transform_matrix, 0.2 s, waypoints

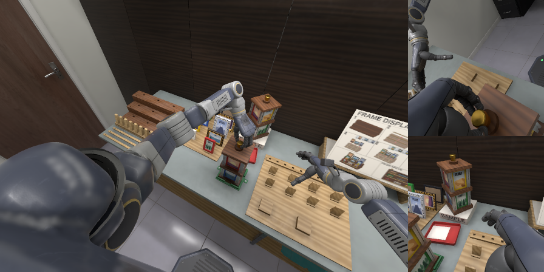R 584 -119 286, -1 58 -81, 100 2 0, 96, tips 15 -31 112, 21 124 112, 4 125 113, -13 125 109, -29 120 90. L 586 124 305, 1 0 -100, 43 90 0, 22, tips 15 -28 124, 24 -66 125, 6 -65 124, -10 -42 57, -22 -42 51. Base. Head 30 48. Camera 104 36 873, 57 33 -75, 50 -87 0
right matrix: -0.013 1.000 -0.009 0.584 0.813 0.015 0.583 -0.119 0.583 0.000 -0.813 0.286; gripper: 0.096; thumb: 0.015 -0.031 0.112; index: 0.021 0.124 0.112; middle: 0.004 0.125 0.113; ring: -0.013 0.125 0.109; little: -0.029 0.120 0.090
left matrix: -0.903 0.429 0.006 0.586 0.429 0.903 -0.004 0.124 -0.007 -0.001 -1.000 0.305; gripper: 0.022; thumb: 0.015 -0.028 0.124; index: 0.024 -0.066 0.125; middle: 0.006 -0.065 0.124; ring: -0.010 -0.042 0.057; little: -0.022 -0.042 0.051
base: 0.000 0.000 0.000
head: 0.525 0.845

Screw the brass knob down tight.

right matrix: -0.013 1.000 -0.009 0.584 0.814 0.015 0.581 -0.118 0.581 0.000 -0.814 0.286; thumb: 0.015 -0.031 0.111; index: 0.021 0.124 0.111; middle: 0.004 0.125 0.112; little: -0.029 0.121 0.089
left matrix: -0.904 0.428 0.003 0.586 0.428 0.904 0.000 0.126 -0.003 0.001 -1.000 0.305; gripper: 0.007; thumb: 0.016 -0.043 0.120; index: 0.022 -0.056 0.122; middle: 0.006 -0.057 0.122; ring: -0.011 -0.042 0.057; little: -0.021 -0.042 0.051
